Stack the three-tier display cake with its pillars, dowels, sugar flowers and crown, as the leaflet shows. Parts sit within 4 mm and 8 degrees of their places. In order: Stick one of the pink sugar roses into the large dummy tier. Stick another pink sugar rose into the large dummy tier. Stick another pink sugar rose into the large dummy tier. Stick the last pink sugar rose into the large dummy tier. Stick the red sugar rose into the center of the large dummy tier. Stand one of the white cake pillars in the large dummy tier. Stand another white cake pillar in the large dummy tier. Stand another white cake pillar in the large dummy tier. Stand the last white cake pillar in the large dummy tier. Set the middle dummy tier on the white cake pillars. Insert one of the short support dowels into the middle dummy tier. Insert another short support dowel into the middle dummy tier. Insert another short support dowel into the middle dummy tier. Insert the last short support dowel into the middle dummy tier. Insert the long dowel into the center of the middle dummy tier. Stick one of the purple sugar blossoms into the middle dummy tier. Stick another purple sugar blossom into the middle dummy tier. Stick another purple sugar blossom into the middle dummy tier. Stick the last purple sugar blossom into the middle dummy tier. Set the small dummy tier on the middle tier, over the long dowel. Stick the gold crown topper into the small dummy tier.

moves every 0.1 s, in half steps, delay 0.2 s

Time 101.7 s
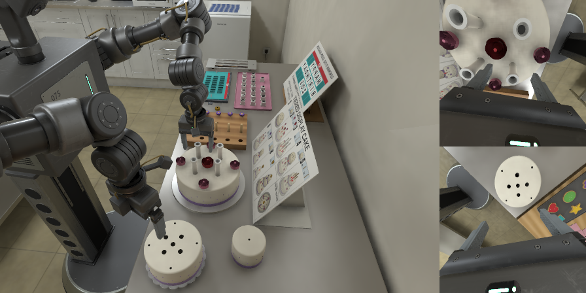C542 R458638340500600500581500442110e419550296 L484661430500600500402500518096e483565485

hold
R500500500500498500500 L499488501
R501502499501492499500 L499468501
R504510496501484499500 L499448499
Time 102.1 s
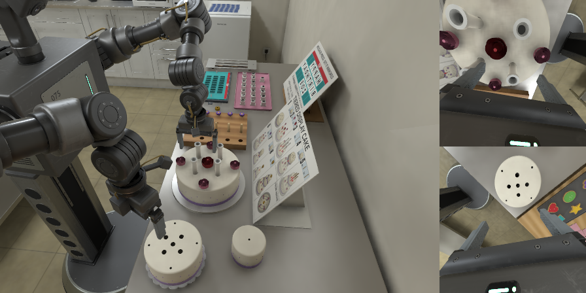C542 R458638340500600500582500442110e419550296 L484661430500600500402500518110e483565485

R510522490503474497500 L499436496
R518540482506468497500 L493440476494496500500
R527558473506464497500 L488456445487492501500
R534576466506462497500 L479480411483488503500e497500466
